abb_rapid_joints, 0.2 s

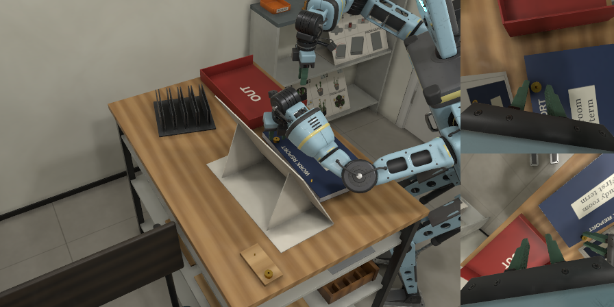R joints 143 28 -99 90 -71 90 -127, 539 -127 178, 0 1 -100, -14 99 1, 33. L joints 94 12 -44 77 62 -99 148, 614 51 54, 7 -34 -94, -98 -20 0, 33. Torso joints 334. Base. Camera 645 1238 1020, 8 -74 -66, -99 -11 0
T_ROB_R: MoveAbsJ [143.2,28.2,-99.5,90.4,-71.1,90.4,-127.2], vmax, fine, tool0;
T_ROB_R: g_MoveTo 33.1;
T_ROB_L: MoveAbsJ [94.0,11.9,-44.1,76.7,61.7,-99.3,148.5], vmax, fine, tool0;
T_ROB_L: g_MoveTo 32.5;
Set_torso [333.8];
Set_base [0.0,0.0,0.0];

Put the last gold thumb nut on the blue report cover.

T_ROB_R: MoveAbsJ [143.2,28.1,-99.5,90.4,-71.1,90.4,-127.2], vmax, fine, tool0;
T_ROB_L: MoveAbsJ [94.2,14.5,-41.6,82.1,63.2,-102.1,150.8], vmax, fine, tool0;
Set_base [-0.1,0.1,0.0];
